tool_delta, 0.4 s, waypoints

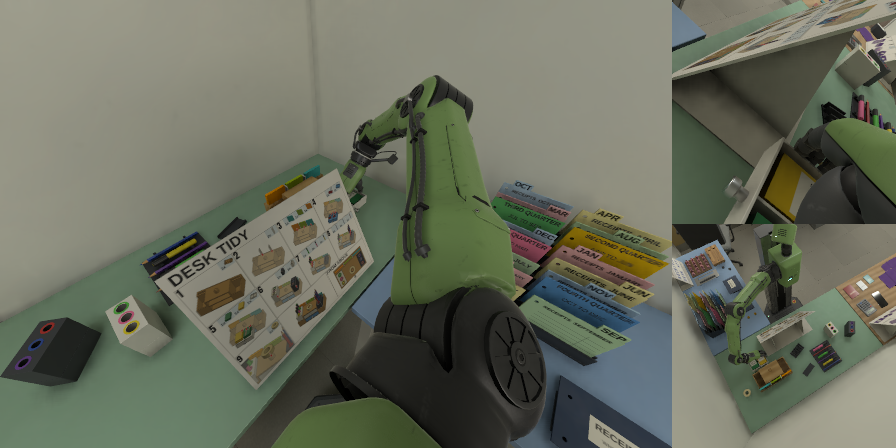R 35 484 566, -7 99 14, -66 6 -75, 96, tips 17 -26 116, 22 116 118, 5 115 121, -11 114 118. Base. Head -49 46. Camera 570, 0 72 70, 100 0 0

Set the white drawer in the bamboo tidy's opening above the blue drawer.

R495543496495502499500t494510503i500482506m500488502r500490503 B500500500
